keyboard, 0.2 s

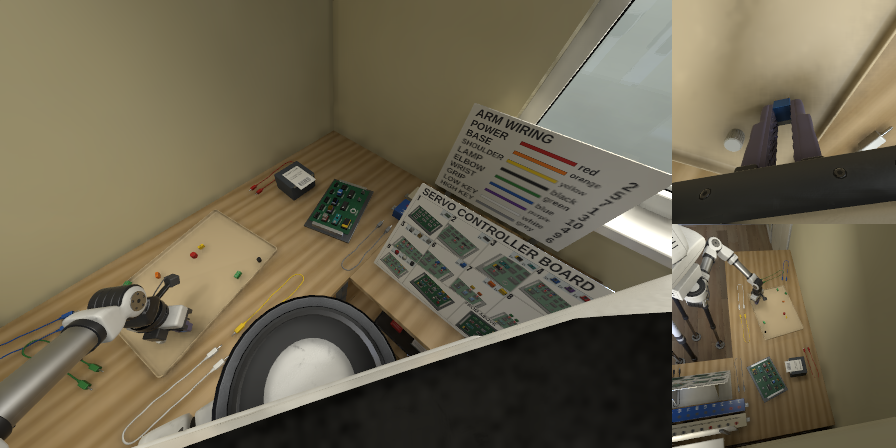R -416 661 120, 0 100 -1, 100 1 8, 14. Base. Head -15 55. Camera 688, 0 82 57, 100 0 0

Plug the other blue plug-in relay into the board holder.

> r3 x14
